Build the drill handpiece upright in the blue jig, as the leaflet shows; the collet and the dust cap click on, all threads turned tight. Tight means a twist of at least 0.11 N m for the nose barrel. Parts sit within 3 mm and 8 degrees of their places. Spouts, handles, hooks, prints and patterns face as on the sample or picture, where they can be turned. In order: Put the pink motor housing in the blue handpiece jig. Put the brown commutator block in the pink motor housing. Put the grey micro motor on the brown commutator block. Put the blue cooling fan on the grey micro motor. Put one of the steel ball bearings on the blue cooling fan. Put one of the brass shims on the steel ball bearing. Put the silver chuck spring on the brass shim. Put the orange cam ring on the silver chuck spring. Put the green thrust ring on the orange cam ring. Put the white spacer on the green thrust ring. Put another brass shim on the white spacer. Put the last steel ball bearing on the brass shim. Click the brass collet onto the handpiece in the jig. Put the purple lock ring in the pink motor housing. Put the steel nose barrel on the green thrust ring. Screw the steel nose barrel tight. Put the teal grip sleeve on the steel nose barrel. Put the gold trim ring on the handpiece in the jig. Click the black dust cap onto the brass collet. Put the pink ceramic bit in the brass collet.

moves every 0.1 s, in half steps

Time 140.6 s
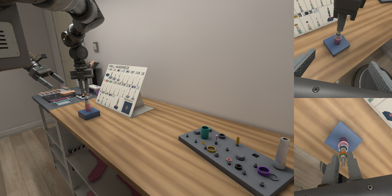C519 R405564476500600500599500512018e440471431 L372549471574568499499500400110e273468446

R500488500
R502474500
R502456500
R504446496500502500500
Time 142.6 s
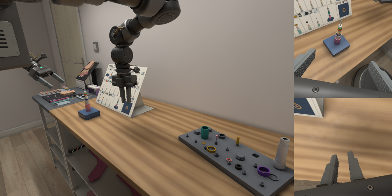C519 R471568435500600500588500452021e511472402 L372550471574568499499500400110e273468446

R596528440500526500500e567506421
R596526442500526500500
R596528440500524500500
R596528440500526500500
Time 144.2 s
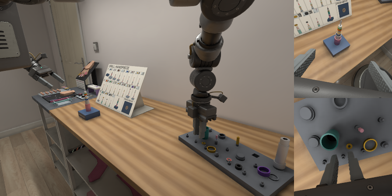C519 R543589390500600500540500408021e536477345 L372549471574568499499500400110e273468446

R529508481500508498500
R518504489500506500500
hold
hold
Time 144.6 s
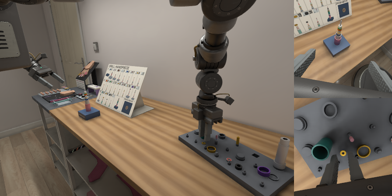C519 R547589387500600500536500407021e536477344 L372549471574568499499500400110e273468446

hold
R498510500
R498518500
R500524498500498500500
R502522500
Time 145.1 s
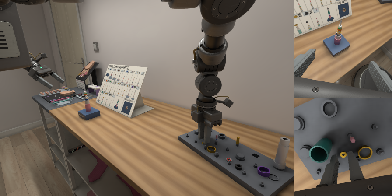C519 R546592387500600500537500407021e536478345 L372549471574568499499500400110e273468446

R500518500
R498512500
R500506500
R500502500
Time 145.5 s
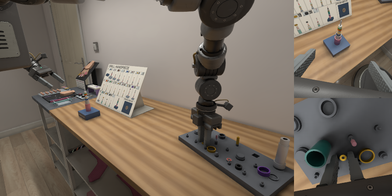C519 R546595387500600500537500407021e536480347 L372549471574568499499500400110e273468446

hold
R500500500500500500497
R500500500500500500497
hold
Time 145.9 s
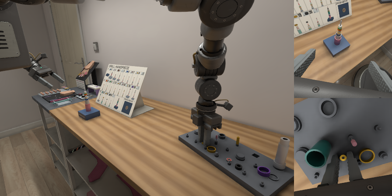C519 R546595387500600500537500407018e536480347 L372549471574568499499500400110e273468446

hold
hold
hold
R500500500500500500492
hold
hold
hold
R500500500500500500497
R500500500500500500497
R500500500500500500497
R500500500500500500506
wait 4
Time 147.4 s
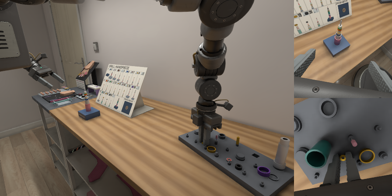C519 R547595387500600500537500407013e536480347 L372549471574568499499500400110e273468446

R498488500
R496474502
R482452511500496500500
R463440523500490500500e504470492
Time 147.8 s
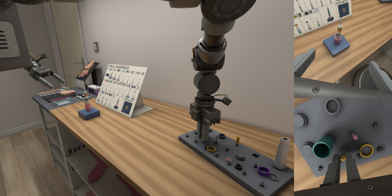C519 R544589389500600500539500408013e536478345 L372549471574568499499500400110e273468446

R439442538500484500500
R418454551500478500500
R406466558498476500500
R404474560500474500500
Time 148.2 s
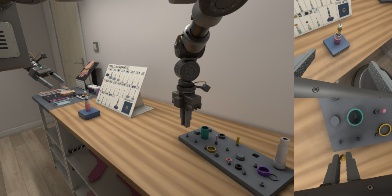C519 R528580399501600500552500414013e536474349 L372549471574568499499500400110e273468446

R404478558500474502500
R402478558500474502500e483496575
R402476560500474500500
R402476560500474500500
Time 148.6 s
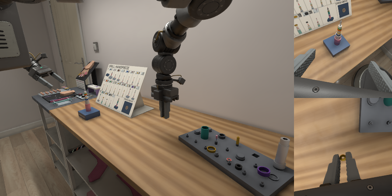C519 R509575411500600500566500425013e533474363 L372549471574568499499500400110e273468446

R404478560500474500500
R404478560500474502500
R404478558500476502500e457494590
R402478558498476500500e448488596
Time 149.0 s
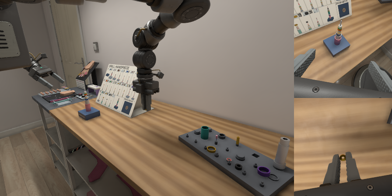C519 R491571422500600500578500438013e527474380 L372549471574568499499500400110e273468446

R402476560500474500500e442490594
R402476560500474500500e436490592
R402476560500474500500
R402476560500474500500
